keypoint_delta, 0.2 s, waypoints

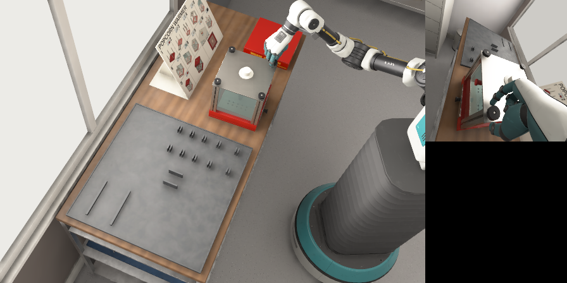R 356 1345 1194, 0 100 0, -76 0 -65, 16, tips 6 25 124, 24 67 126, 7 45 69, -10 41 62, -22 41 56. Base. Camera 1583, 7 86 51, 100 -8 0

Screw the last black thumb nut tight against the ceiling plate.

R500500500492500493508500507t492508500i507492500m500500500r500500500l500500500 B500500500
